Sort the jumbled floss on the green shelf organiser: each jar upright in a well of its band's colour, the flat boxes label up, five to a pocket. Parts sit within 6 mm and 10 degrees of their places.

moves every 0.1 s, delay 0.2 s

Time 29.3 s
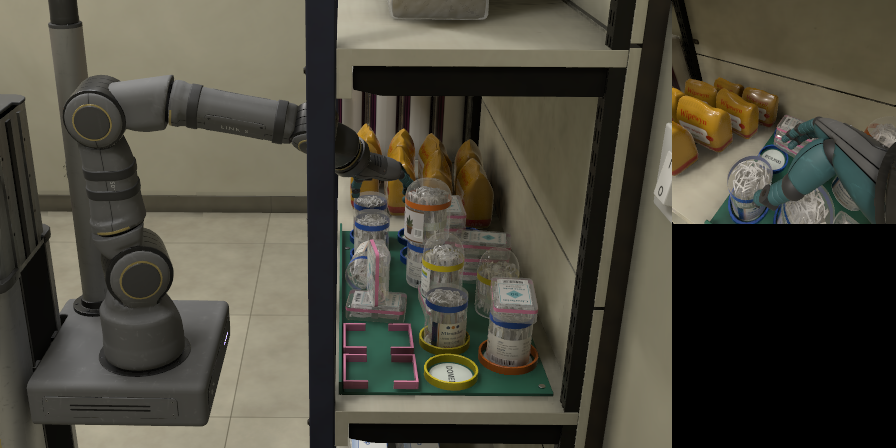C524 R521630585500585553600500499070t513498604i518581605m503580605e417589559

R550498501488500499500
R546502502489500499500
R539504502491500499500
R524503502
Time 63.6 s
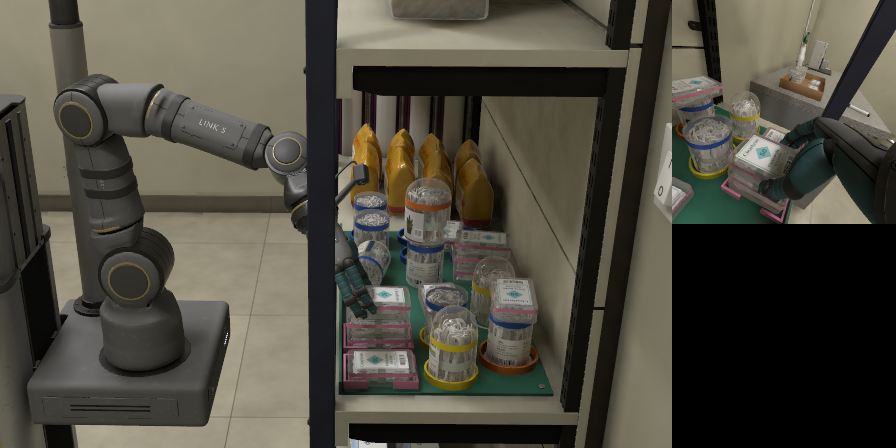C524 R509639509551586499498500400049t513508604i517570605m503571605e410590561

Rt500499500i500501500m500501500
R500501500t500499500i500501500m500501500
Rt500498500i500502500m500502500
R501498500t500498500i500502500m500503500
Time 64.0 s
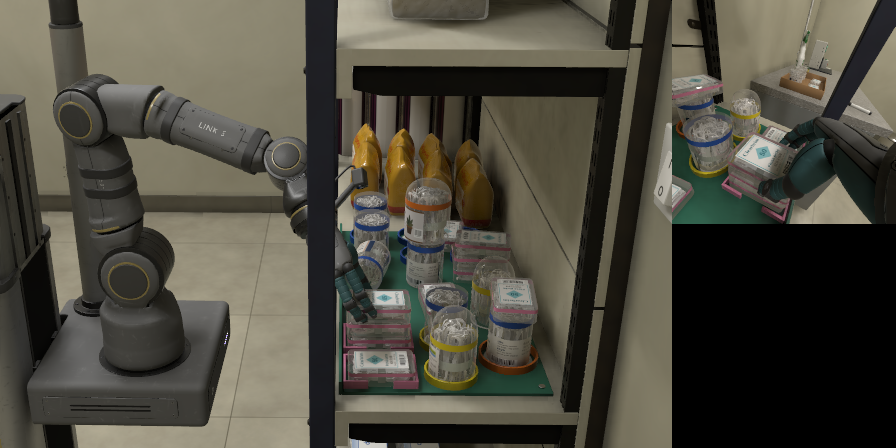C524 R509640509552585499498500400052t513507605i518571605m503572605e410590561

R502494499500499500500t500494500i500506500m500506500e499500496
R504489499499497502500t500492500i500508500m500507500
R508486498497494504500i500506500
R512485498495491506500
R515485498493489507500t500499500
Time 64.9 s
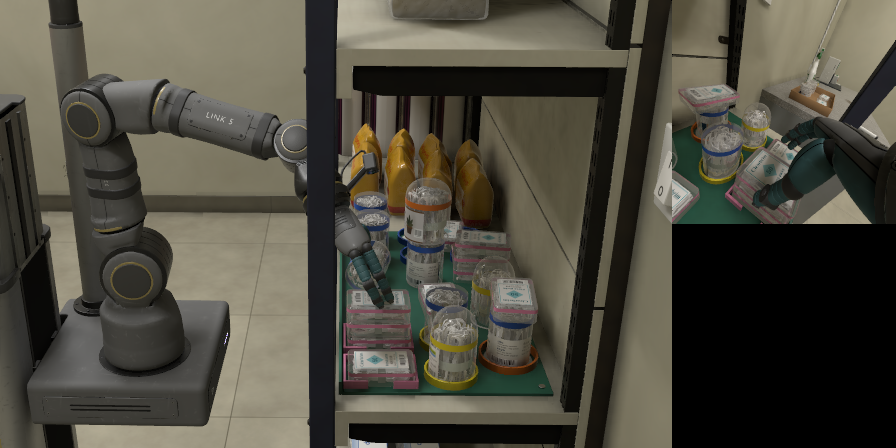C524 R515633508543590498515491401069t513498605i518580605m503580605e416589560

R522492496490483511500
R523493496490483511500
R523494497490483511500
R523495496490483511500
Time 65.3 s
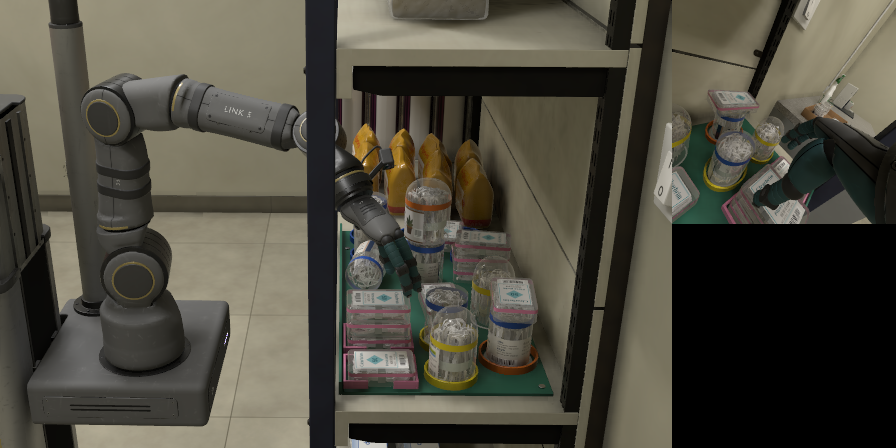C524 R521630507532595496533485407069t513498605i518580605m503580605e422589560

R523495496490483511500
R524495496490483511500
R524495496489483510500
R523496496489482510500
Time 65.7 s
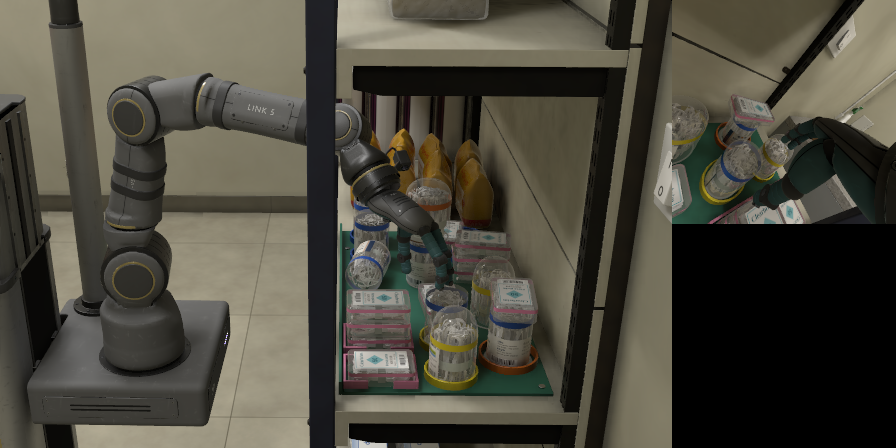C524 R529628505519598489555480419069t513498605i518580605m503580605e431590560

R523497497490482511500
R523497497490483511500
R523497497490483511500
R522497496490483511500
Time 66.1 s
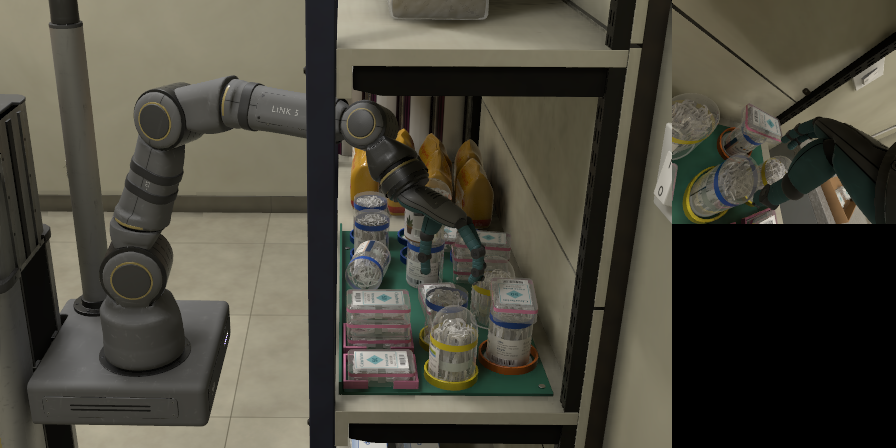C524 R537626503509598480574480436069t513498605i518580605m503580605e441592560

R521498496490483511500
R521499497490483511500
R520499497490484510500
R519500497491485509500
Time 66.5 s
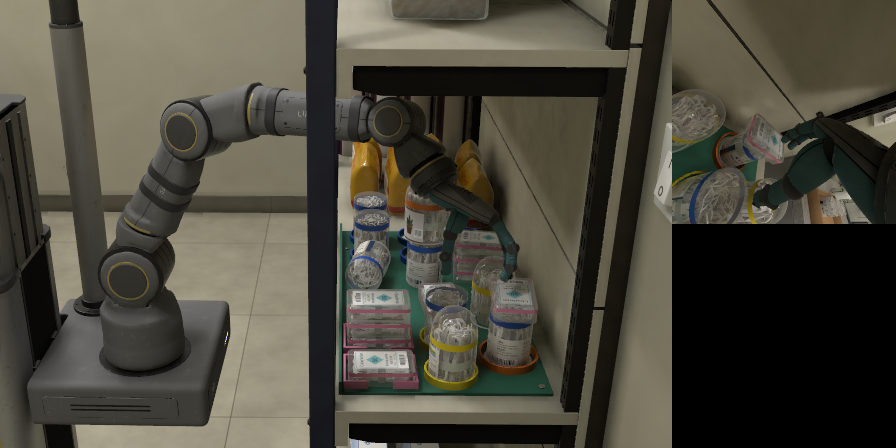C524 R545625502500595469588485456069t513498605i518580605m503580605e450596558

R517501497492486509500
R515501498492487508500
R513502498493489507500
R510502499495491506500
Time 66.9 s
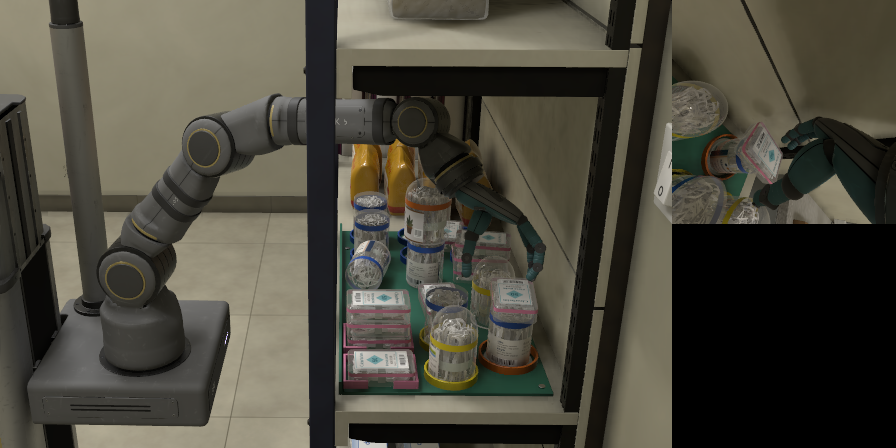C524 R552625500496590458597493475069t513498605i518580605m503580605e458601554

hold
R502500499499497501500
hold
hold
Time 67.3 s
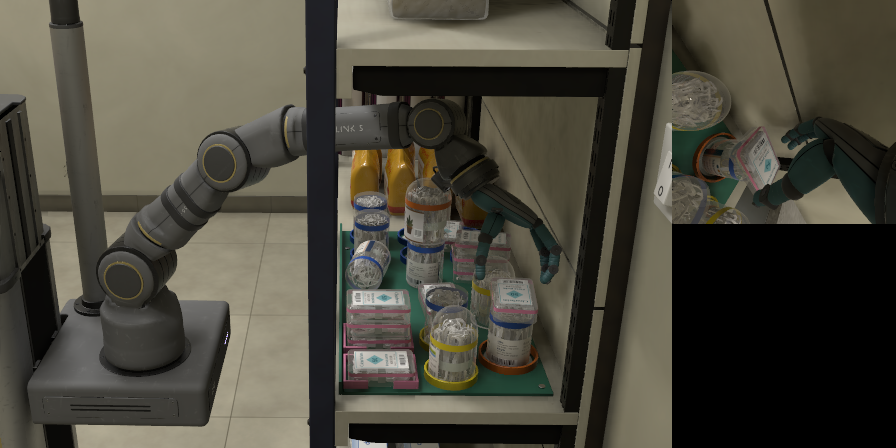C524 R556626500494587451599500487069t513498605i518580605m503580605e463606552

hold
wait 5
R500505500500501501500
R500511500t500502500i500497500m500497500
R501516500499501501500t500508500i500492500m500492500
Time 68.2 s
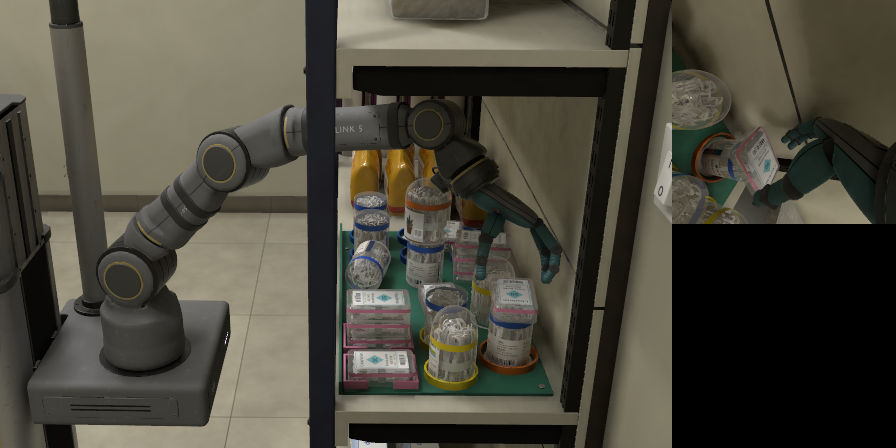C524 R556626500495587451599499488069t513498605i518580605m503580605e462605552

R500516499t500512500i500489500m500488500
R500512500t500502500i500499500m500499500
R500508500t500507500i500496500m500498500
R500505500t500501500i500498500m500499500
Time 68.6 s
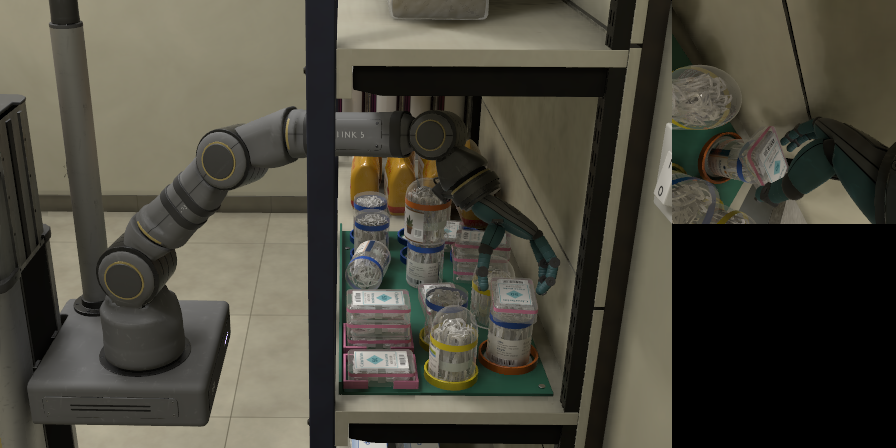C524 R556630500493586450599500487056t513504605i518573605m503573605e462605553

Rt500507500i500494500m500495500
Rt501511499i500491499m500494499
R500500499t501513499
R500495499t501514499i500491499m501494499
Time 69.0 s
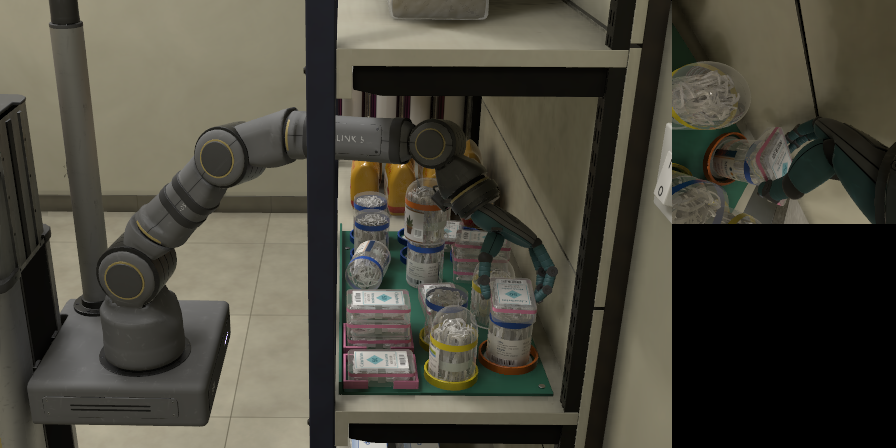C524 R556633500493586450599500487050t512508605i518570605m503571605e461604553

R499490499500501500500
R495485499500505500500t501514499
R489483499500510500500
R482483497500515500500
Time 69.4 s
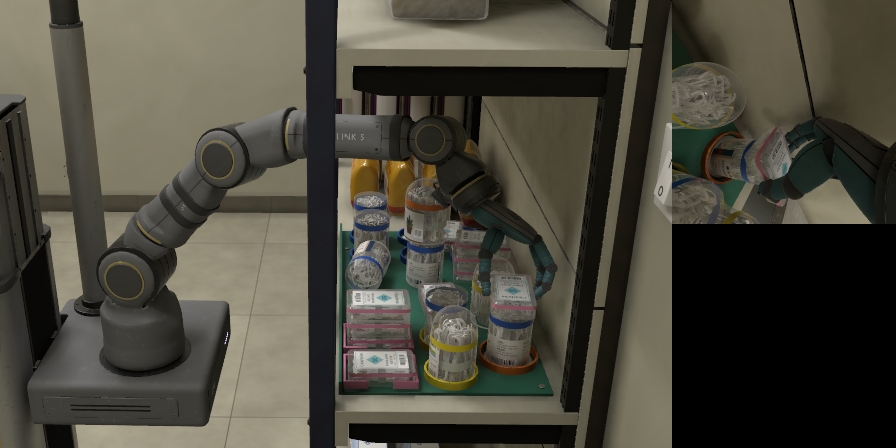C524 R555630499492586450599501485049t513508605i518570605m504570605e462605553

R477485496500519500500
R473488495500522500500
R470490494500523500500
R468493493500523500500
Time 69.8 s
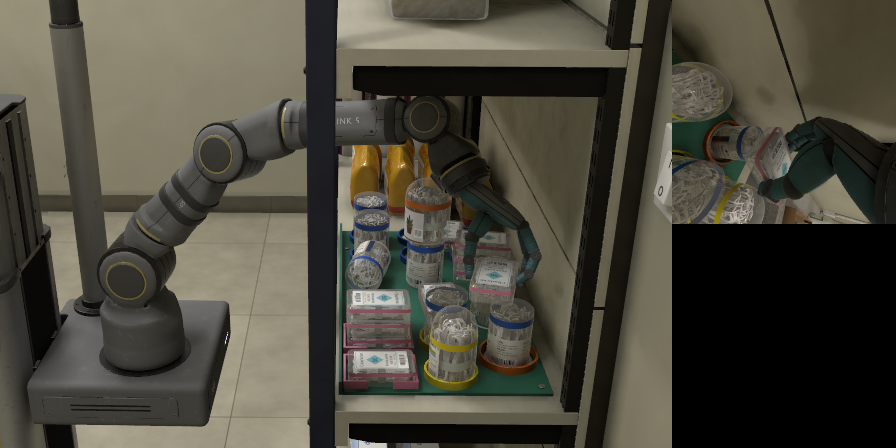C524 R547624499482586453593500464049t513508605i518570605m504570605e460603556

R467495492500523500500
R467498492500523500500
R467500491500523500500
R467503490500523500500
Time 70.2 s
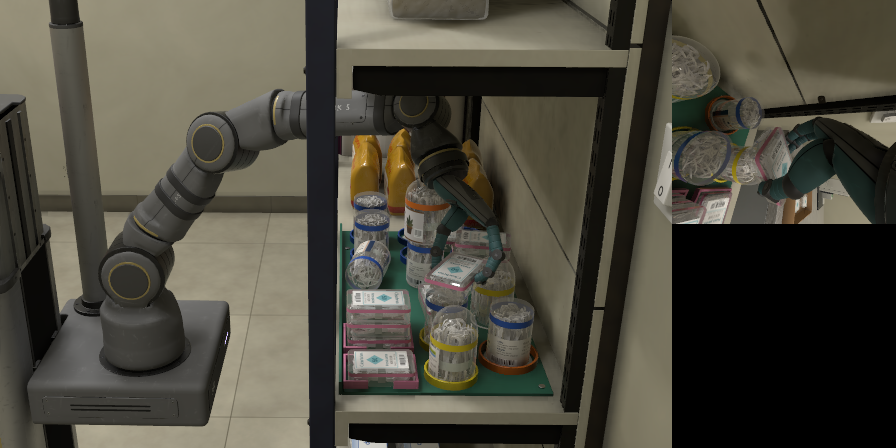C524 R536623497471587459581500441049t513508605i518570605m504570605e458601558

R469505490500523500500
R471508490500523500500
R474512490500523501500
R478515489500523501500
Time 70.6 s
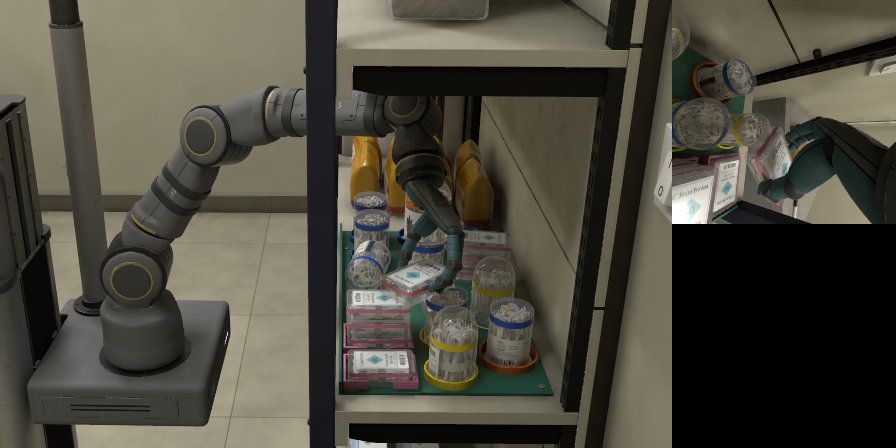C524 R524624494461587470561500421049t513508605i518569605m504570605e456599560

R482519489500523501500
R487522489500522500500
R491526491500522500500
R495527493500522500500
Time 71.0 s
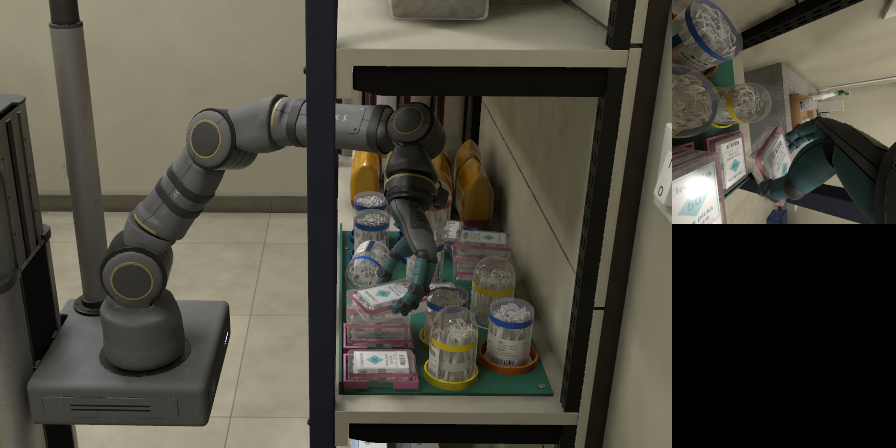C524 R515631490453587484532500405049t513508605i518570605m504570605e459602559

R498527495500521501500
R500525497500518501500
R500521499500515501500
R500513501500509500500
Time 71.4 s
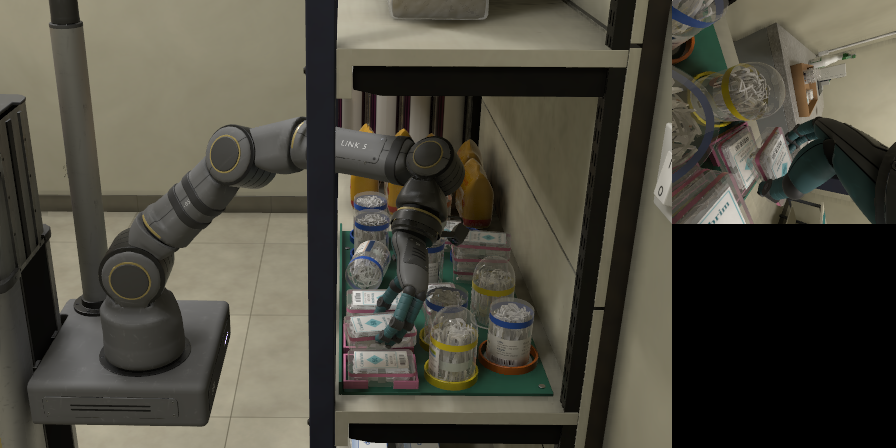C524 R514641488450586497506500400049t513508605i518569605m504570605e467609556

hold
hold
hold
hold
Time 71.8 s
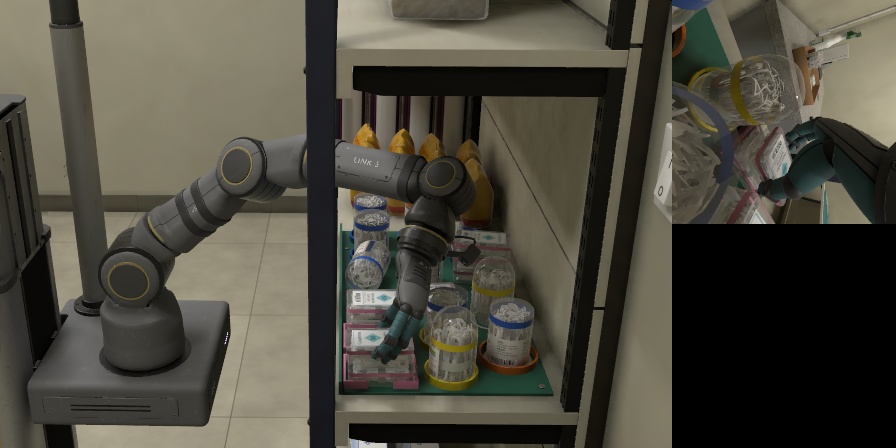C524 R514644489450586501498500400049t513508605i518570605m504570605e469611555

R501502499500500501500
R501504498
R501505498500501501500
R501504499t501511499i500493500m499496500
R501503499t500504500i500498500m500499500
R500503500t500499500i500501500m500501500
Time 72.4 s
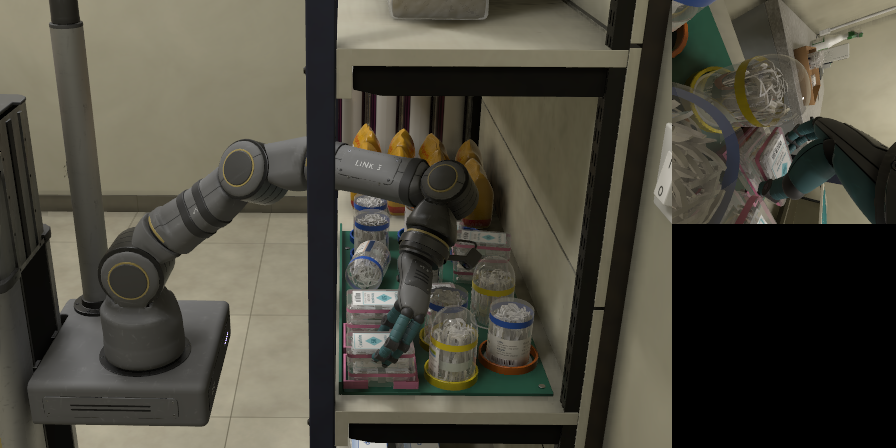C524 R514645488449586501497500400049t513508605i518570605m504570605e470612555

Rt500498500i500501500
R500500500t500498500i500502500m500502500
R500497500t500498500i500502500m500503500
R501493499500499500500t500495500i500507500m500506500
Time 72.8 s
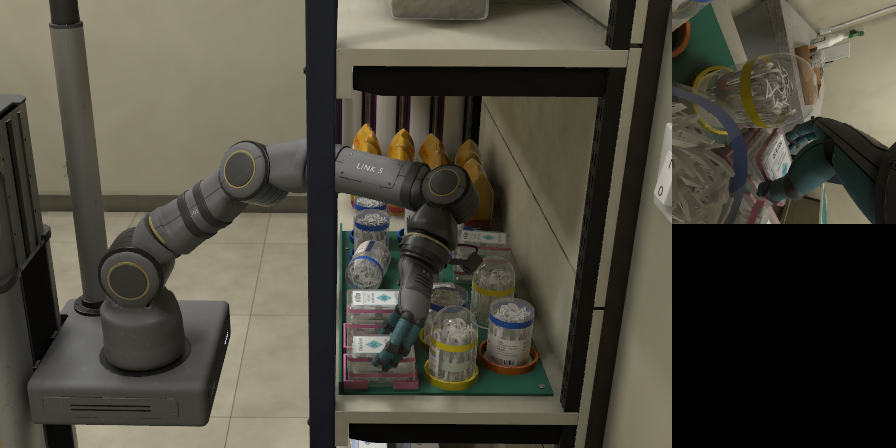C524 R514646488449586501497500400053t513506605i518571605m504572605e470612555

R503483499501497498500t500493500i500508500m500508500
R506474499501493496500t500498500i500503500m500502500
R510468505502490494500t500495500i500505500m500505500
R514467512502487493500t500496500i500504500m500504500
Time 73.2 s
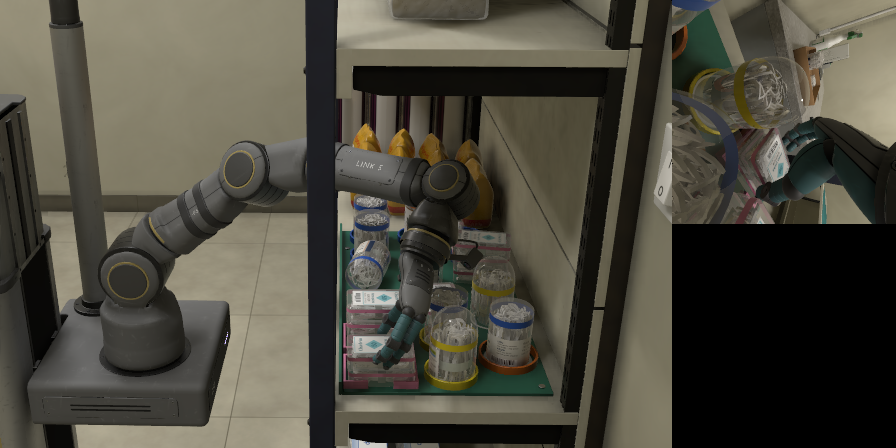C524 R515644488449586501498500400062t513502605i518577605m504577605e470612554

R519469522503485492500
R522473530503484491500
R526478537504482491500
R529483541504482491500
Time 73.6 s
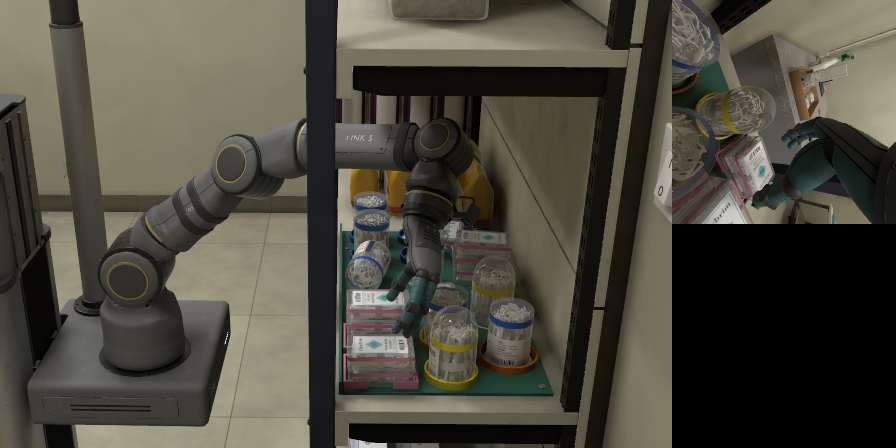C524 R521631493458591495516502401073t513496605i518582605m503582605e466608556

R533488544505481490500
R535493547505481490500
R536497549505480490500
R537499551506480490500
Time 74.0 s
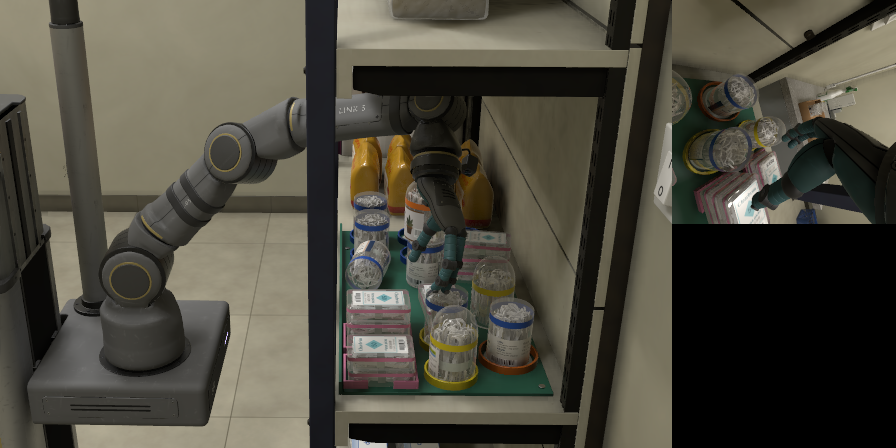C524 R531626506469595492536504407073t513496605i518582605m503582605e464606559

R535501551506480491500
R534502552507480491500
R531504553507480492500
R526505554507480492500
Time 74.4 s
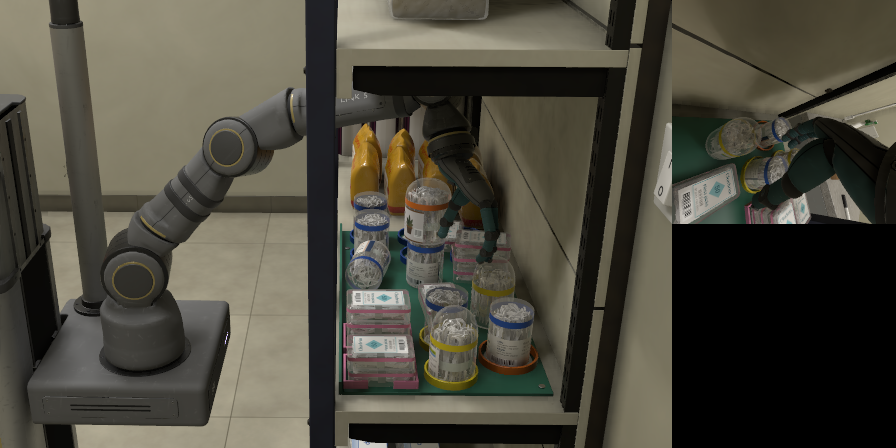C524 R545625524483598492559504419073t513496605i518582605m503582605e463605564

R518507555507480493500
R510508555508480494500
R501510555508480494500
R494512554508481495500
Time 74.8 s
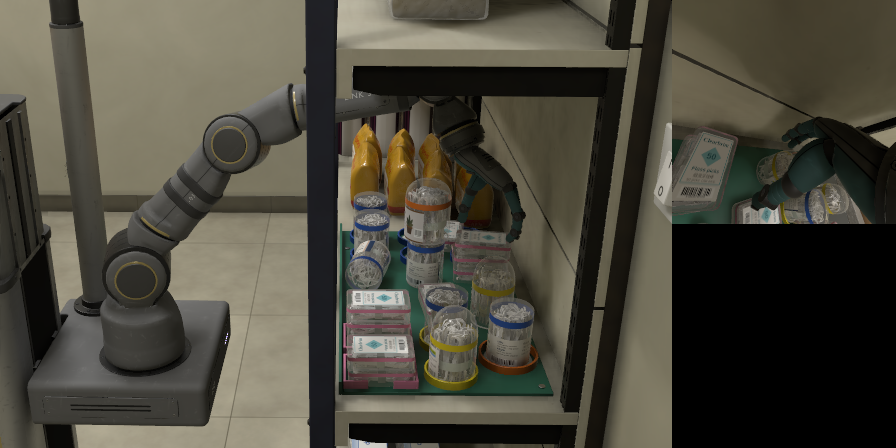C524 R555627544494600497578503437073t513496605i518582605m503582605e461603567

R487515552508482495500
R483517549508483496500
R480520544507484496500
R480521539506485497500
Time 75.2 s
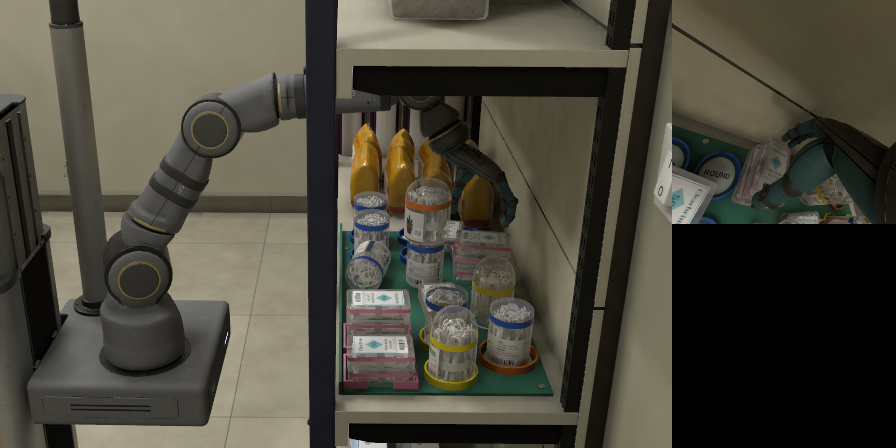C524 R555632565500600506591502458073t513496605i518582605m503582605e452597569

R481521531505488497500
R484518525505490498500
R490511514
hold
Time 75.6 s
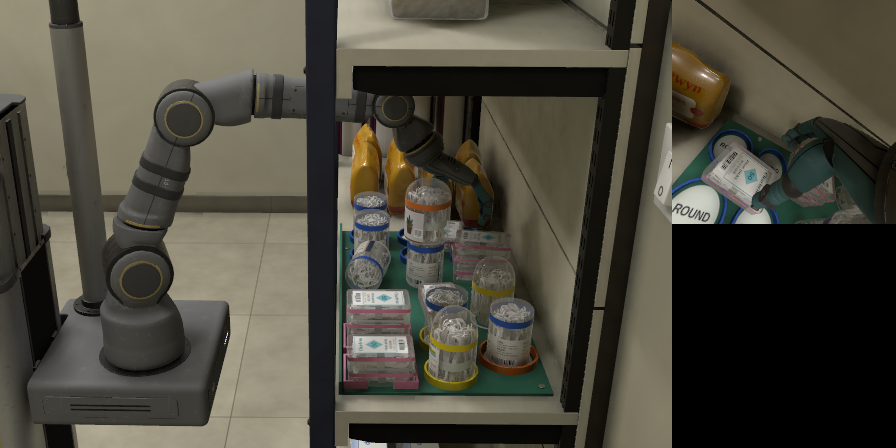C524 R548639580503599514597500476073t513496605i518582605m503582605e442593569

R500501500
hold
hold
hold
hold
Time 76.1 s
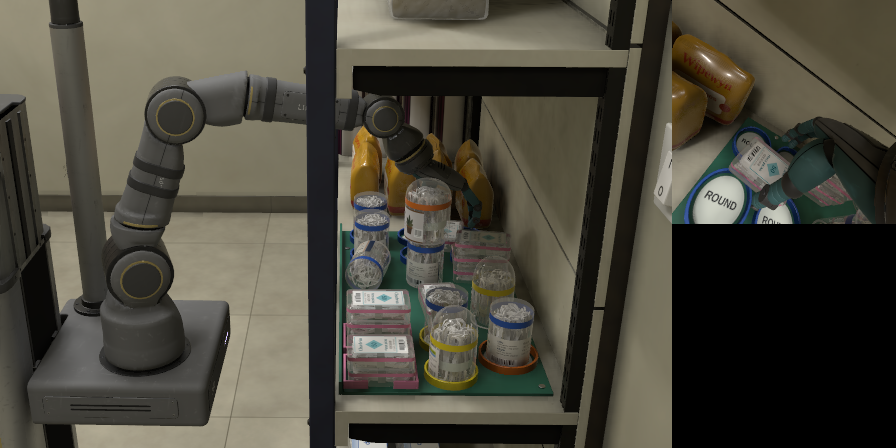C524 R545642584503598517598500481073t513496605i518582605m503582605e440592568

hold
R501500499
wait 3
R501502502500501500500
R501504504500502500500
R501507504500502500500
R501509501t500502500i499497500m500498500
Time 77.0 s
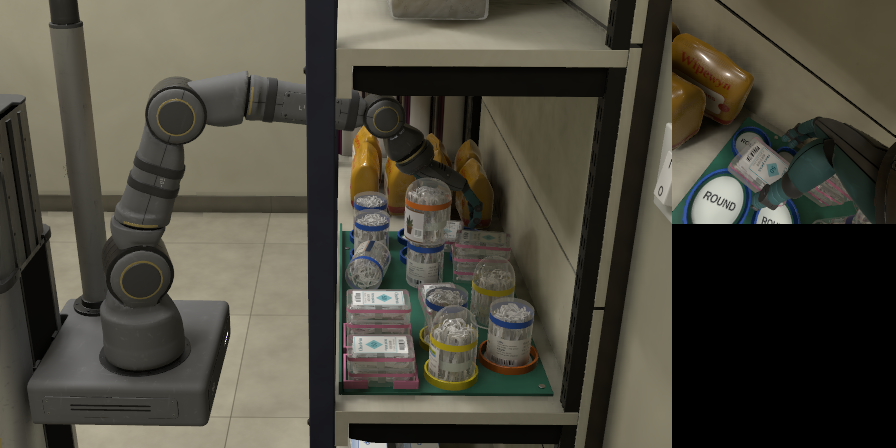C524 R545643584503598517598500480073t513496605i518582605m503582605e440592568

R501512500t500508500i499491500m500492500
R500513499t500511500i500488500m500488500
R500511499t500510500i500489500m500488500
R500508499t500508500i500495500m500495500
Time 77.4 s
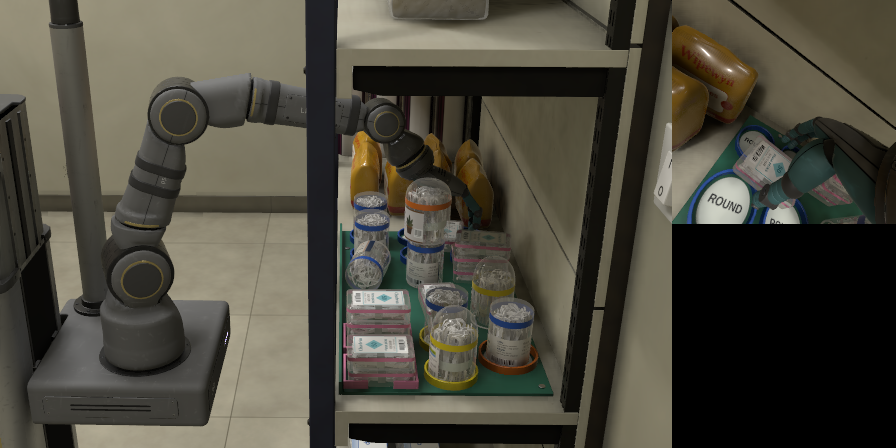C524 R546647585504598517598500479064t513500605i517577605m504578605e441592569

Rt500503500i500497500m500496500
R500503500t500503500m500499500
Rt500508500i500494500m500497500
Rt500513499i500491499m500496499
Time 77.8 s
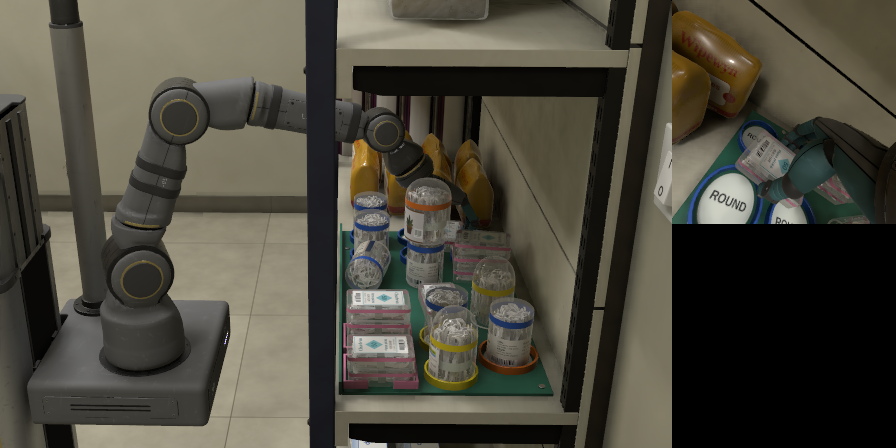C524 R546649585504598517598500479051t513506605i518570605m504571605e441592569

hold
R501499499t500514499i500491499m500494499
R501495499
R501488499500501500500
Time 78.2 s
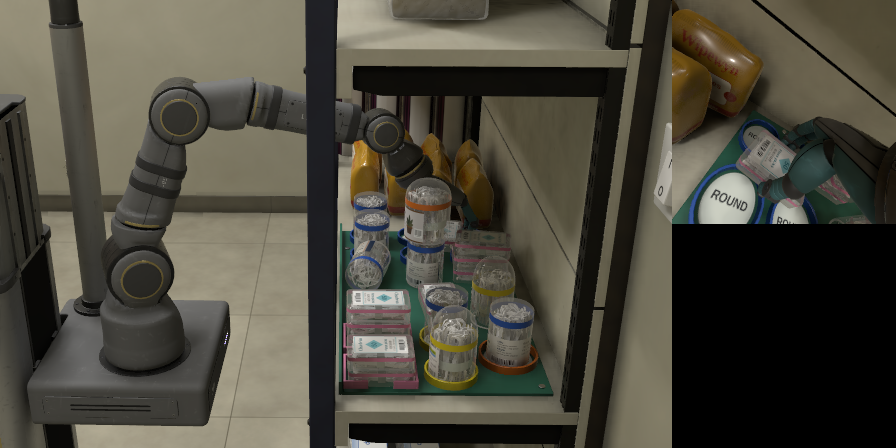C524 R546649585504598517598500479049t513507605i518569605m504570605e441592569

R506477496500504500500
R512469491500507500500
R518463483500510500500
R521462475499513500500
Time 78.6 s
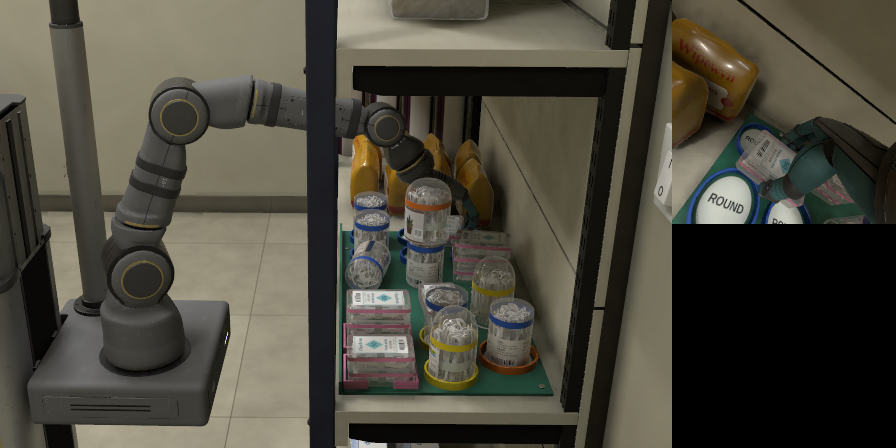C524 R547644585504599517597500476049t513507605i518569605m504570605e442593569

R521465464499516500500
R519470455499518499500
R515477447500519499500
R510482442500520499500t502514498
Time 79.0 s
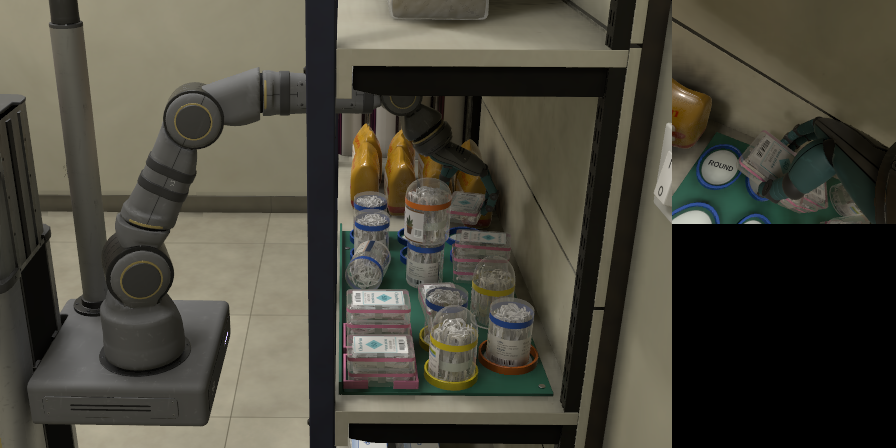C524 R554631575506599515592500460049t513507605i518569605m504570605e449596570

R502487438500521500500
R494490437500521500500
R484493437500522500500
R477495438500522500500
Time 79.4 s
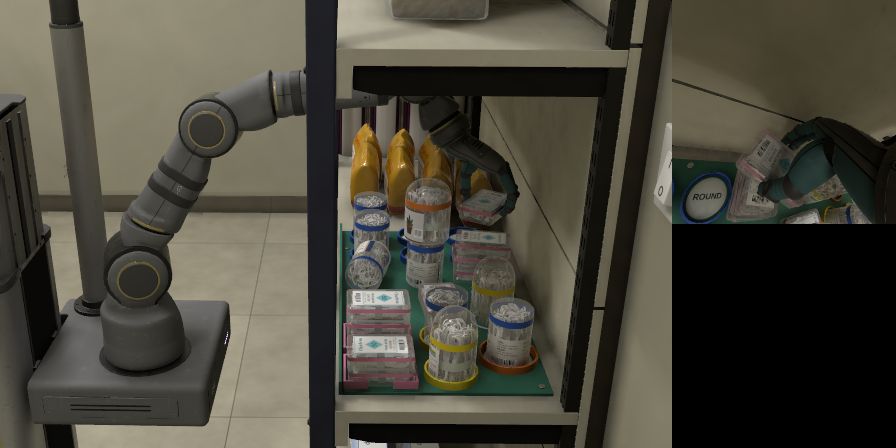C524 R557625556510599513581499441049t513507604i518569605m504570605e453598568

R469498442500522500500
R465500445500522500500
R461502448500522500500
R459503449500522500500
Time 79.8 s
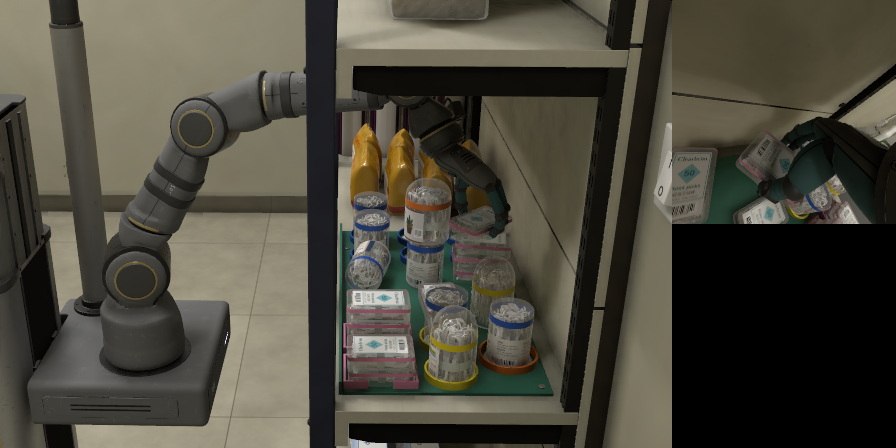C524 R549623534514599510561500421049t514507604i518569605m504569605e450596564

R457505450500521500500
R457507451500521500500
R458510453500520500500t500514499i499491499
R461514454500519501500
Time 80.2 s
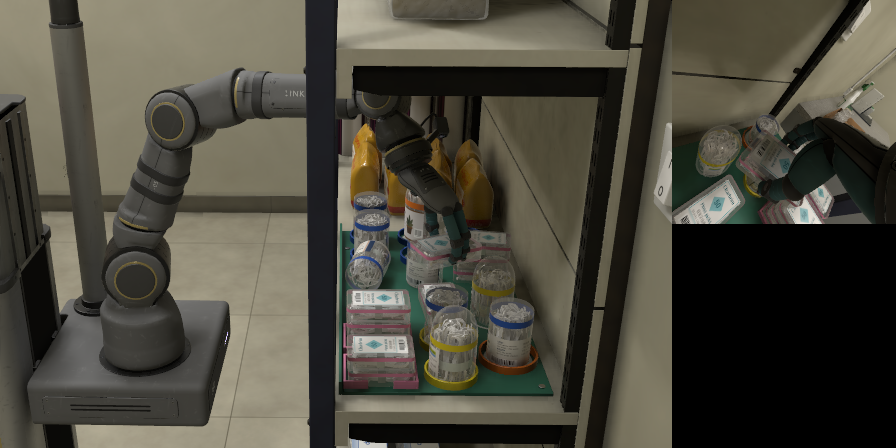C524 R534624515517598506537500407049t514507604i518569605m504569605e442593562

R466519457500517501500
R473523461500516501500
R481525469500513500500
R488525476500511500500
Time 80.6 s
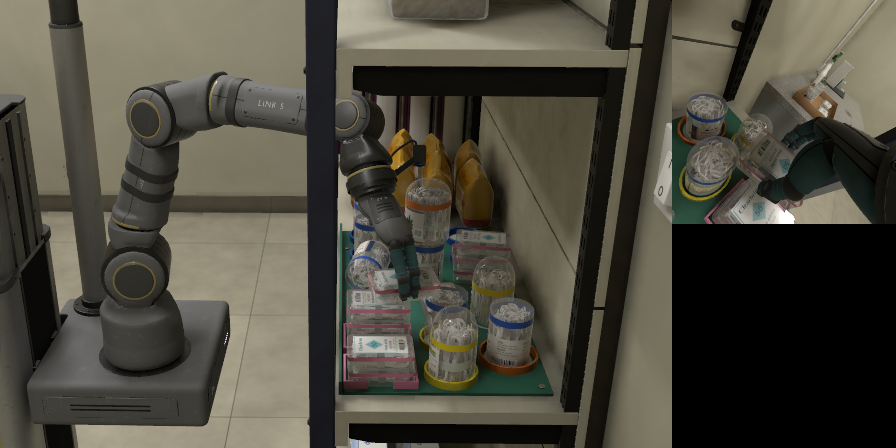C524 R519629498518598503514500401049t513507604i517569605m503569605e436591560

R494518486
hold
hold
hold
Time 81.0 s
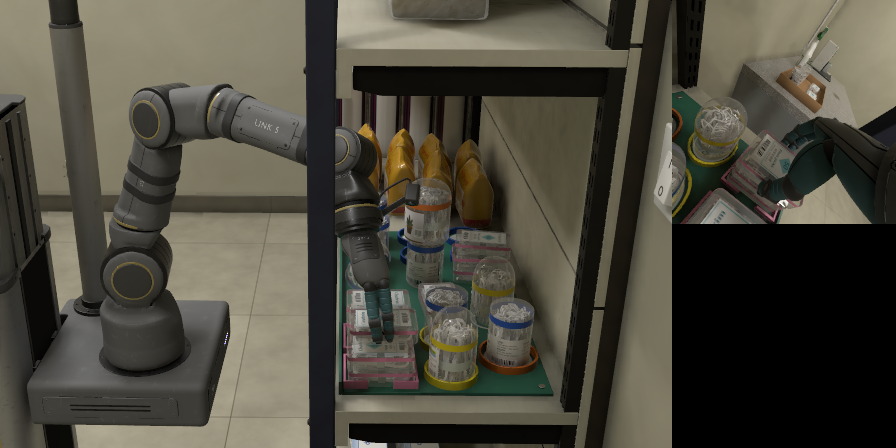C524 R514638489518598500499500400049t513507604i517569605m503569605e438592559

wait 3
R501499501t499514499
hold
hold
R500500500
